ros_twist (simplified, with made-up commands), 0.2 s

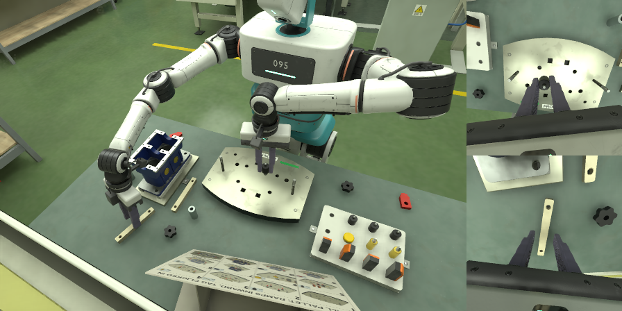R 681 -276 45, 20 -4 -98, 18 98 0, 42. L 370 62 170, -1 1 -100, 34 -94 -1, 23. Base. Camera 818 276 796, -53 -39 -75, -51 85 -8

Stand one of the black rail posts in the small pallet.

right_twist: {linear: {x: 0.000, y: 0.000, z: 0.000}, angular: {x: 0.00, y: 0.00, z: 0.00}}
right_gripper: {position: 0.041}
left_twist: {linear: {x: 0.032, y: -0.273, z: -0.038}, angular: {x: 0.00, y: 0.00, z: 0.00}}
left_gripper: {position: 0.000}
cmd_vel: {linear: {x: 0.000, y: 0.000}, angular: {z: 0.00}}
